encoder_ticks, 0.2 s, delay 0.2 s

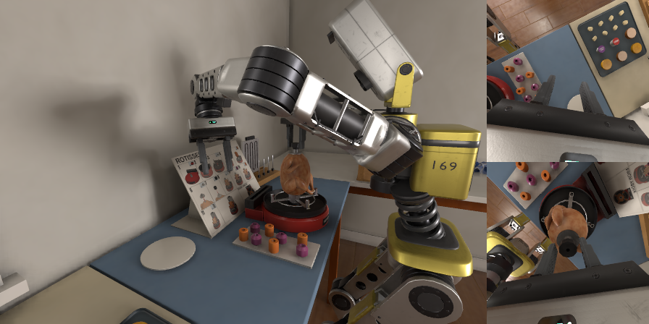R joints 106 21 -75 109 -68 104 -154, 327 -32 288, 0 0 -100, 92 -40 0, 43. L joints 132 49 -123 90 -66 115 -5, 394 344 289, -32 25 -91, 62 78 0, 48. Torso joints 381. Base. Camera 63 768 435, 51 -83 -24, -86 -51 -3
3257,2286,1196,3287,1271,3232,296,43,3550,2608,651,3077,1297,3358,1990,48,381,0,0,2048

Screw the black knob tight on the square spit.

3257,2284,1196,3285,1271,3235,289,3,3550,2608,651,3077,1297,3358,1990,48,381,0,0,2048
